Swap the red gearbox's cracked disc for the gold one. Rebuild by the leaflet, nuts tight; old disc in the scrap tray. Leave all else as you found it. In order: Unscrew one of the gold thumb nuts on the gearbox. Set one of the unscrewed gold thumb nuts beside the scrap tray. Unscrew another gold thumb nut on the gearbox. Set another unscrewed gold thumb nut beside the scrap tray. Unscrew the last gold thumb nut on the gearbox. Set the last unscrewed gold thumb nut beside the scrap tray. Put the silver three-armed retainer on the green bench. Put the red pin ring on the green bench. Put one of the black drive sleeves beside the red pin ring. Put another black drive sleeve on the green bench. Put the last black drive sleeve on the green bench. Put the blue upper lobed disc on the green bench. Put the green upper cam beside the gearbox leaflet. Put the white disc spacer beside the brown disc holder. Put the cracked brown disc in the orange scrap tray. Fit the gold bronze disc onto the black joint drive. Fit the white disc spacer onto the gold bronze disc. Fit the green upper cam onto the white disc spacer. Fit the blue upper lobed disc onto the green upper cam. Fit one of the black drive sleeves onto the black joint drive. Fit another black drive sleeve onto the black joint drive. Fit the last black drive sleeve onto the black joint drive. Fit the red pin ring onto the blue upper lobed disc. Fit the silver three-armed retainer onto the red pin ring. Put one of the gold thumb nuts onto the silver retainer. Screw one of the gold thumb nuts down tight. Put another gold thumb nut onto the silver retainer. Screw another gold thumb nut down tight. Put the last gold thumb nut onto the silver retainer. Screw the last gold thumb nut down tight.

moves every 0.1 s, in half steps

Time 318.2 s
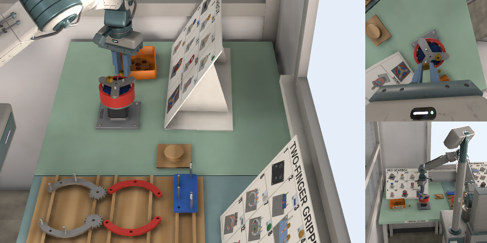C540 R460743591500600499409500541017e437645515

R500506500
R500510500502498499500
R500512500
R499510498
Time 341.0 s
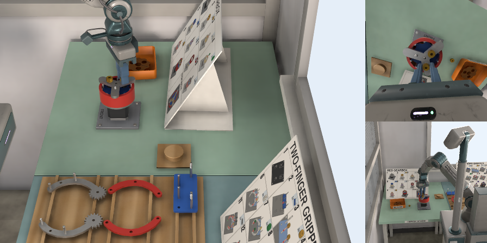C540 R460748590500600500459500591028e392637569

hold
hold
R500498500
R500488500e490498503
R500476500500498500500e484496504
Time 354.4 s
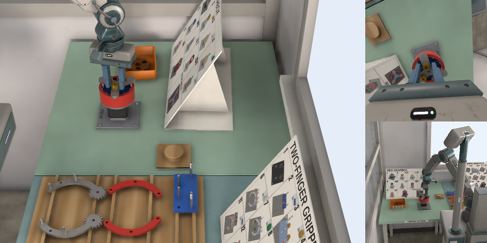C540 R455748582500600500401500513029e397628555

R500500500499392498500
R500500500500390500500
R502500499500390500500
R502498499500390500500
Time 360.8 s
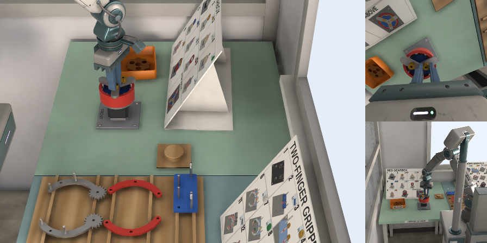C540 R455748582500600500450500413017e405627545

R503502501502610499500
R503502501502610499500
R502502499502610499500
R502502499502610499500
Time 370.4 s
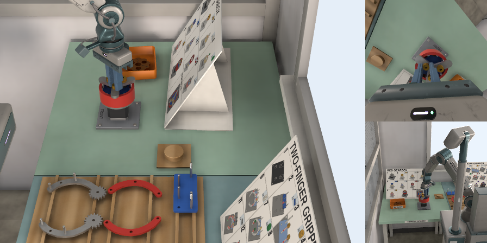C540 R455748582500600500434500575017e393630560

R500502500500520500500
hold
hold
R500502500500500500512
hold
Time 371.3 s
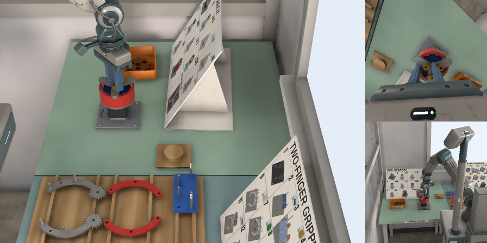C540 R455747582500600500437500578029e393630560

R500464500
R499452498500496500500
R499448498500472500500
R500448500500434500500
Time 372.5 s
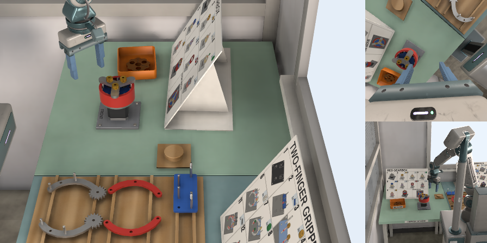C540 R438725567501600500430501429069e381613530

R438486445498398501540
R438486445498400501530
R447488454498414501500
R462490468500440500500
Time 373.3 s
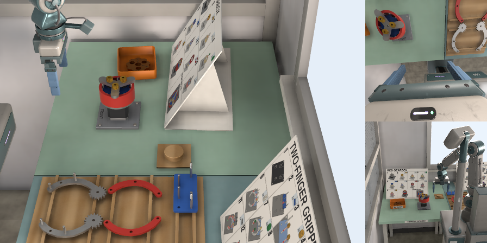C540 R425722555500600500500500400110e369609514

hold
hold
hold
hold
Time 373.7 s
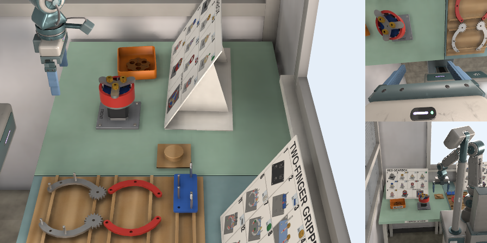C540 R425722555500600500500500400110e369609514

hold
hold
hold
hold
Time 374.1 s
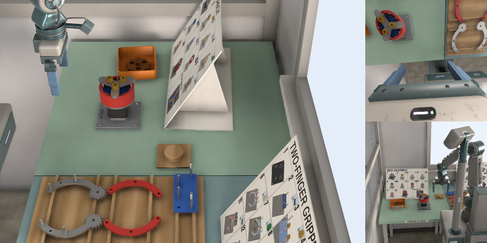C540 R425722555500600500500500400110e369609514

done
